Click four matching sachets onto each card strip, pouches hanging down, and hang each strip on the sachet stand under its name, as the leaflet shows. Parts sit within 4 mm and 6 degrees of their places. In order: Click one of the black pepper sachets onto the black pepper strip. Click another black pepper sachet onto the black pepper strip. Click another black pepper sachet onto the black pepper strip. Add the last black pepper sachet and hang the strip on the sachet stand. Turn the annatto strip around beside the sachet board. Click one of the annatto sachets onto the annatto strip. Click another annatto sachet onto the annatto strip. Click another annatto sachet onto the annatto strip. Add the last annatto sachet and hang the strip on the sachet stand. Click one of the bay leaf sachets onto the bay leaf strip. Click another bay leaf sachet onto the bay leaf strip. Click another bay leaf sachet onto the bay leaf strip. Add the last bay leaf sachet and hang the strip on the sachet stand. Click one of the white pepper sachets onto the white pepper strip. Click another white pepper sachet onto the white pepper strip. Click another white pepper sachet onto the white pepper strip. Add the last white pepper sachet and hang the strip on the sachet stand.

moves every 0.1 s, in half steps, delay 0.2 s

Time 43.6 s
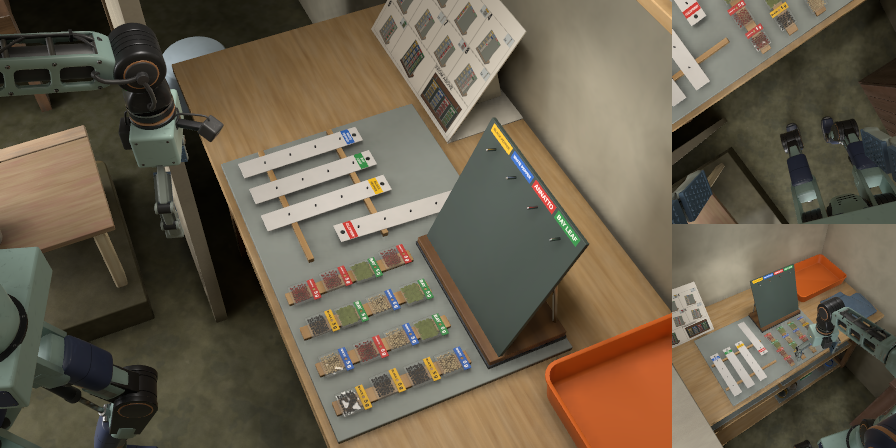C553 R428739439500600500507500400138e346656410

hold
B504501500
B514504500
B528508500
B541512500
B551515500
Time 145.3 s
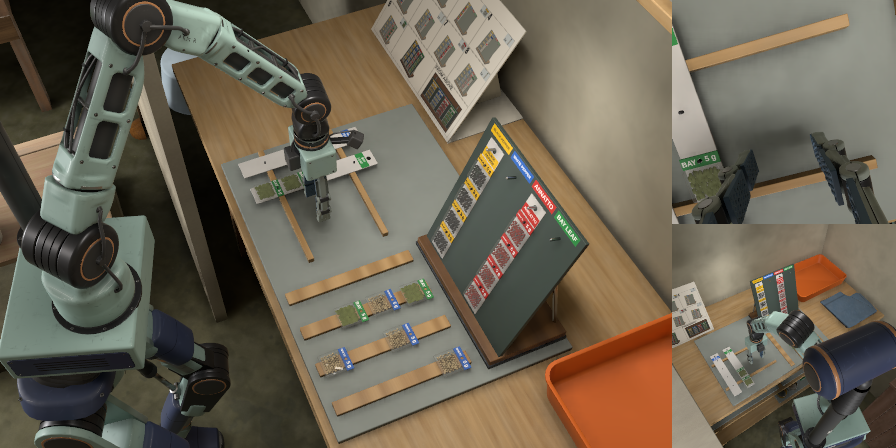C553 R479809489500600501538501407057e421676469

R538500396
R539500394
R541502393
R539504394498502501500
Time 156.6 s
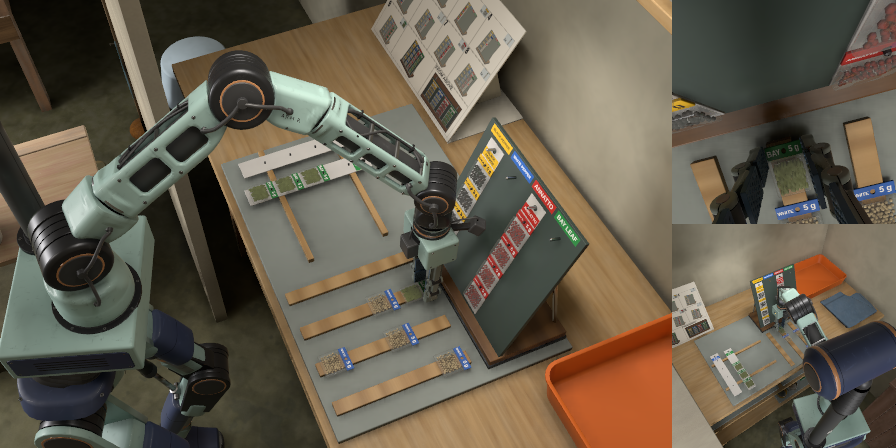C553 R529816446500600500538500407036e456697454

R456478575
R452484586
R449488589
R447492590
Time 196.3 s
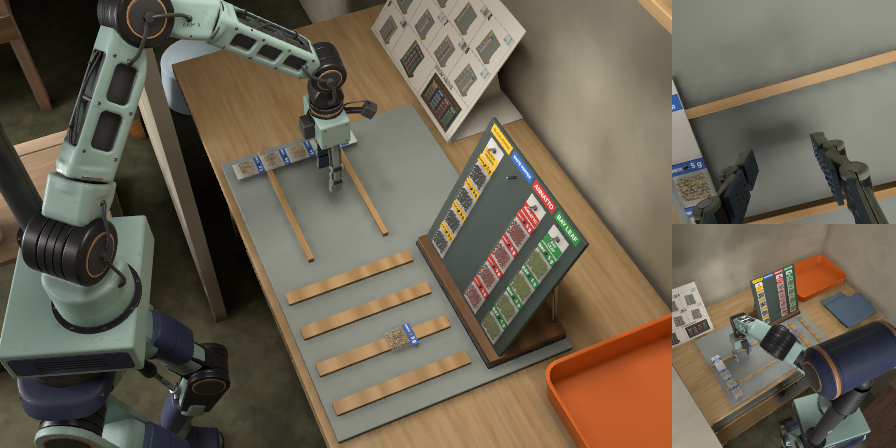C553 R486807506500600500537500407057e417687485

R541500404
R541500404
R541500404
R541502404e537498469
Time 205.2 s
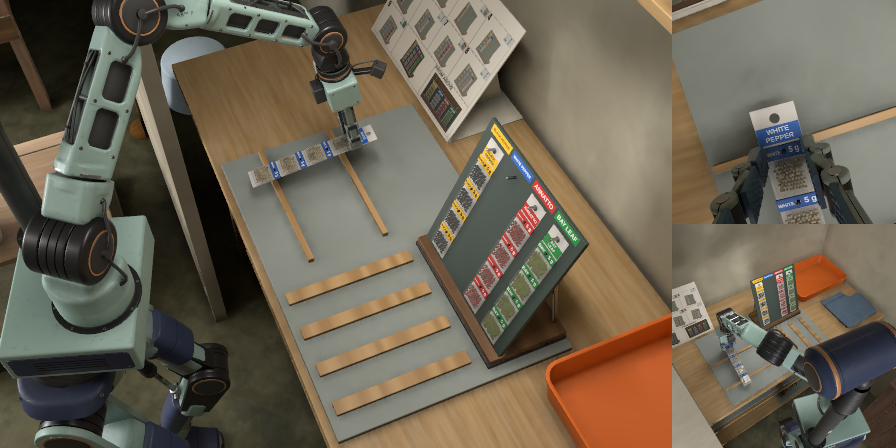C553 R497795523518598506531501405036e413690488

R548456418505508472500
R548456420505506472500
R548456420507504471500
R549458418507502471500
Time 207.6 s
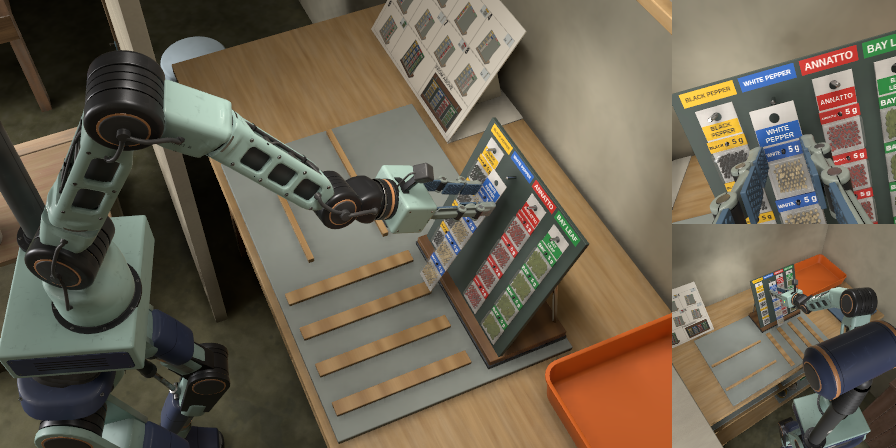C553 R546761451583544533537499407036e429666417

hold
R507494501501500497500
R514488503502500495500
R517494504502500495500
R515500504503500492500
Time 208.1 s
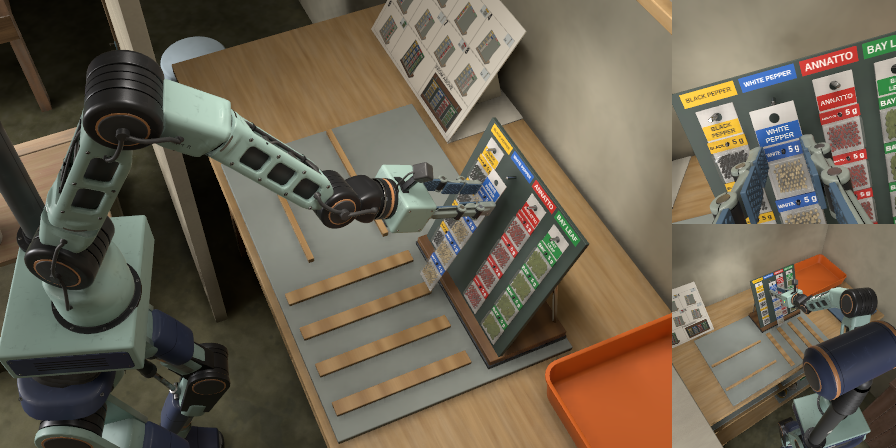C553 R547760451584544533537499407036e429666417

R518504507503500492500
R523508508503500492500
R523512508503500492500
R518512507
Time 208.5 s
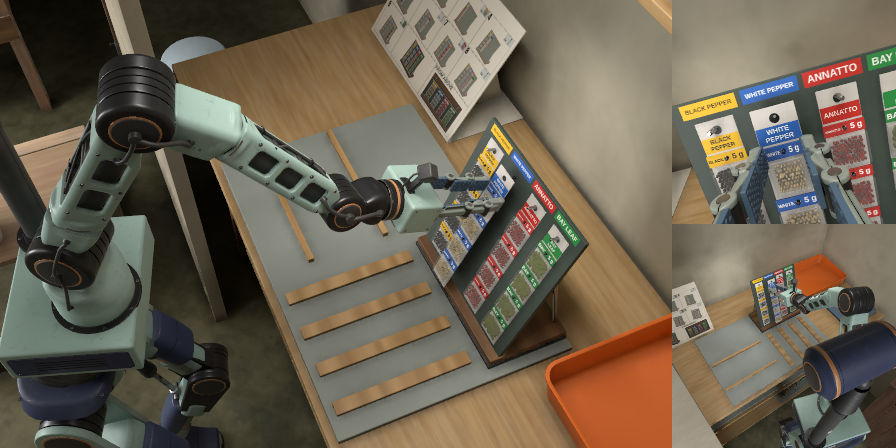C553 R551760452586539534537499407036e433668417

R514506507501500497500
R509504505501500497500
hold
hold
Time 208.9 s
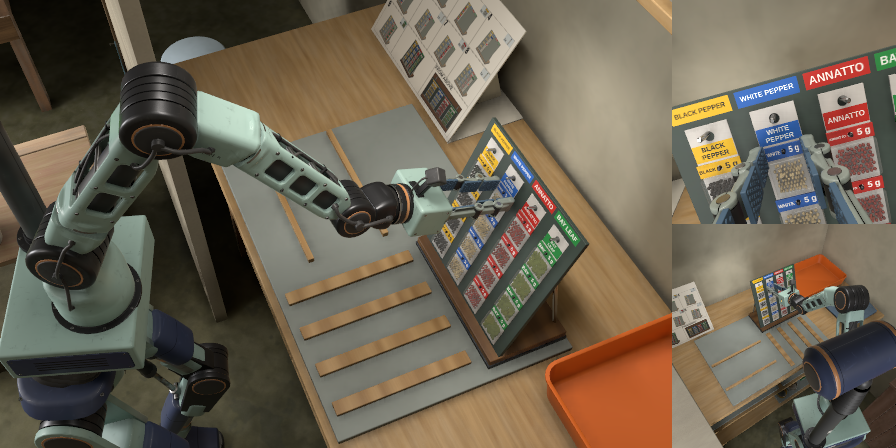C553 R555762454587535534537499407036e438671418

R500502500
R497500499
hold
R499500498
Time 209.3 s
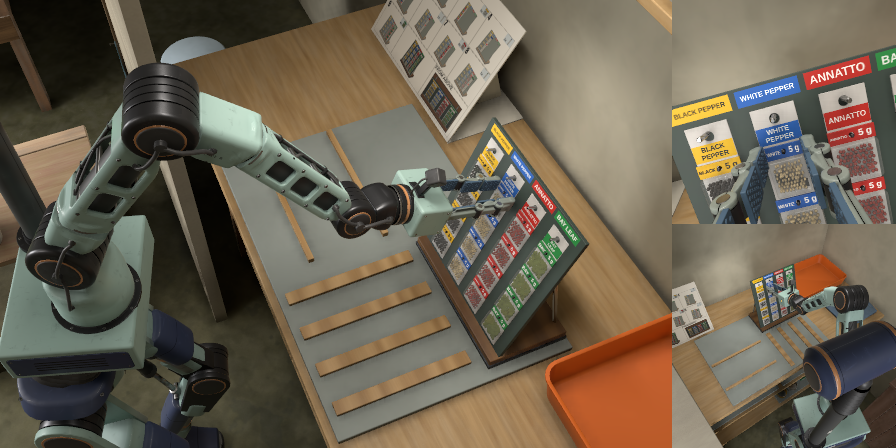C553 R555762454587534535537499407036e438671418

hold
R502500499500500500519
hold
hold
hold
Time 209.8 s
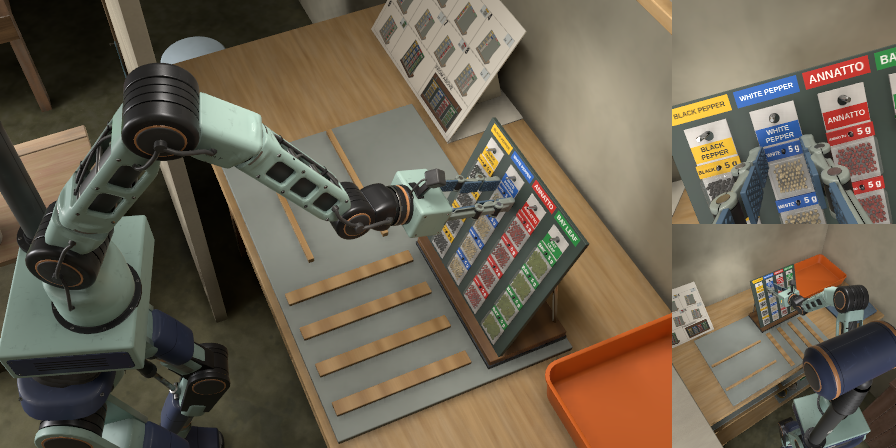C553 R555762454588534535537499407038e438671418

R497500499
R487496495
R475490491500500500540
R466484486500500500540
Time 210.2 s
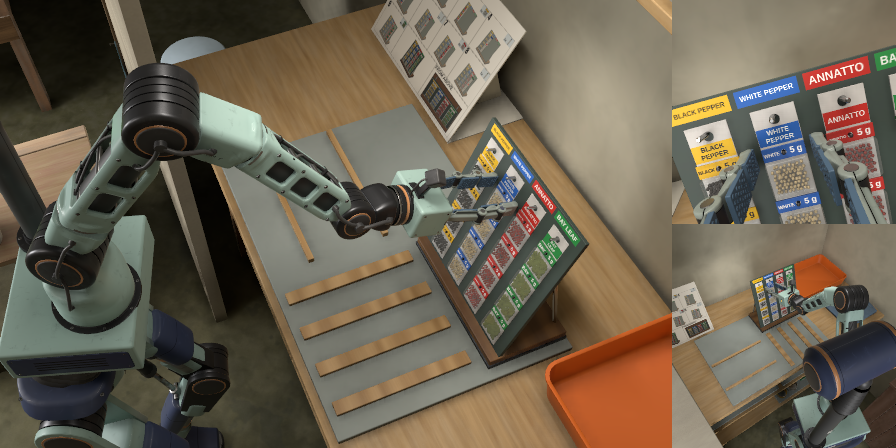C553 R555762454588534535537499407055e438671418

R458480483500500500540
R447466477500500500540
R434454474500500500540
R427446473498498501540
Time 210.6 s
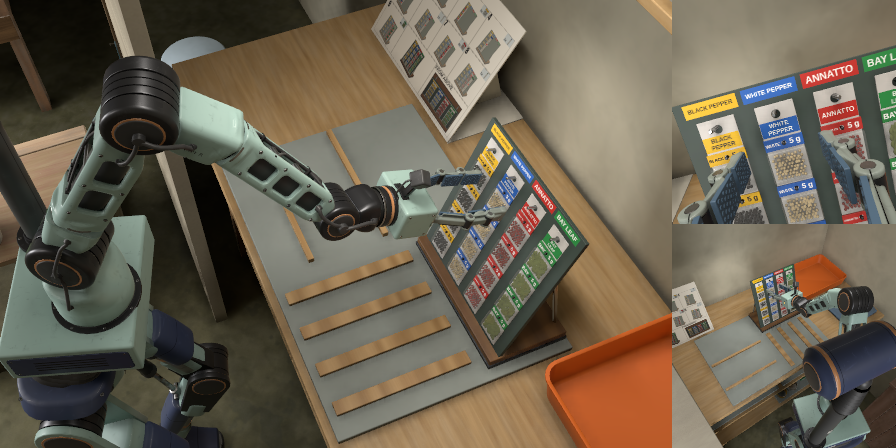C553 R548759451588534534537499407079e432667417

R432446473498498501531
R447458477
R463472485
R483488492
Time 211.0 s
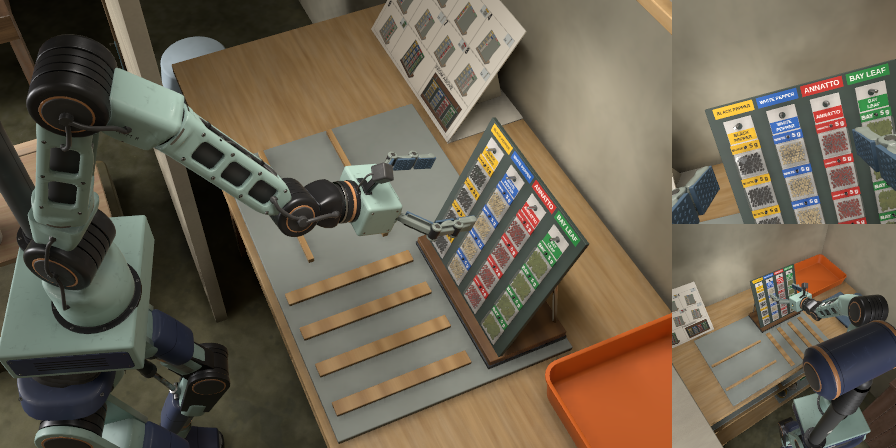C553 R533748445587534534537498407135e413659418

hold
R500500500
hold
hold
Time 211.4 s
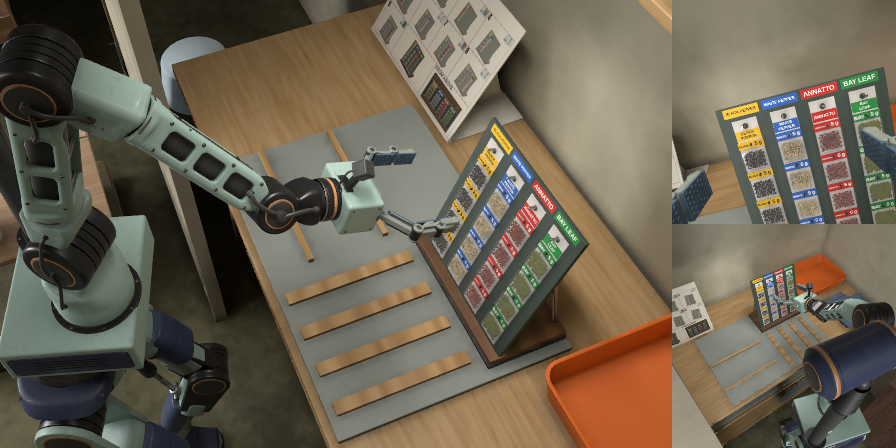C553 R528744443587534535537498407138e405657419

hold
hold
hold
hold
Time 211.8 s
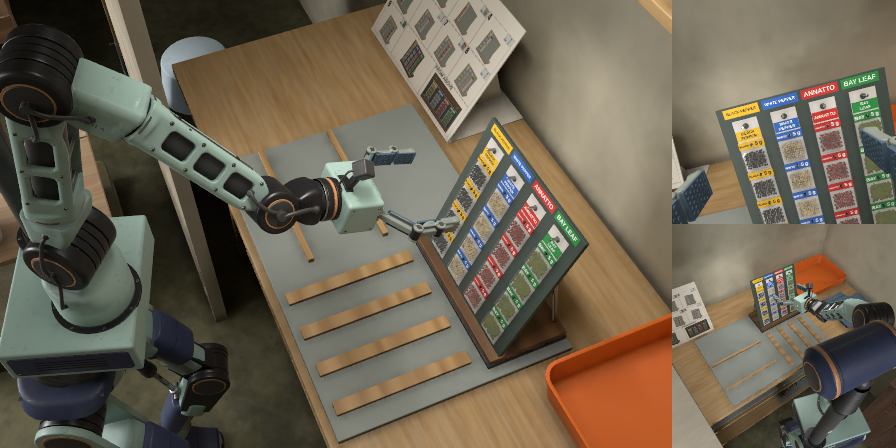C553 R528744443587534535537498407138e405657419

hold
hold
hold
hold
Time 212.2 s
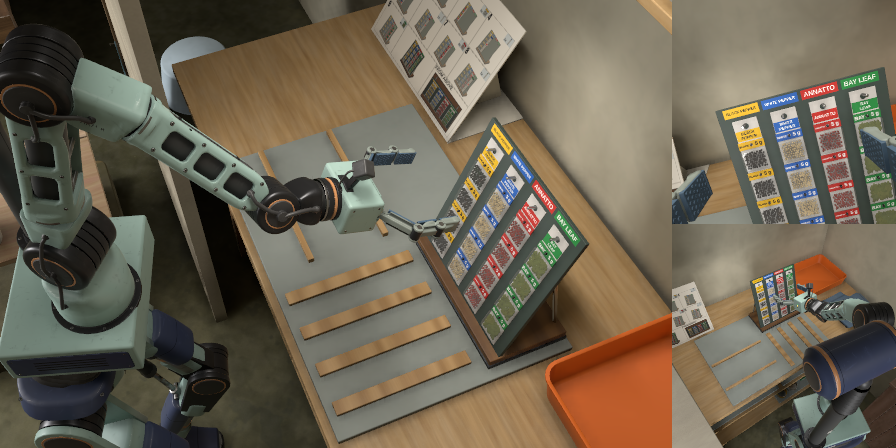C553 R528744443587534535537498407138e405657419

hold
hold
hold
hold
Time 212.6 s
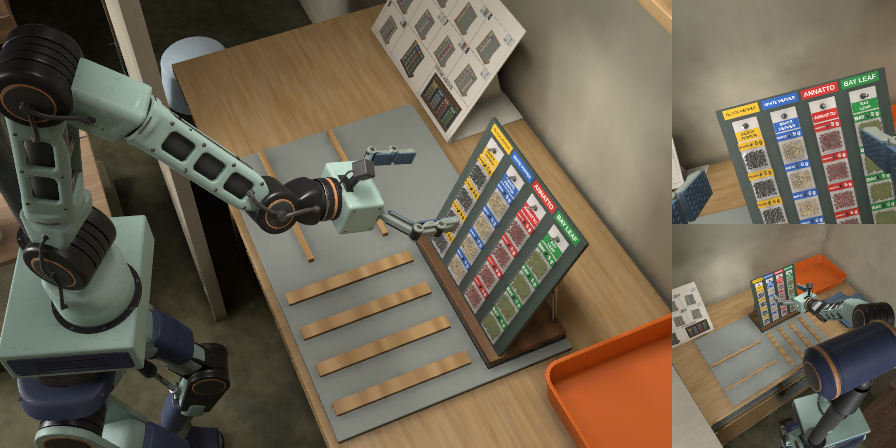C553 R528744443587534535537498407138e405657419

done
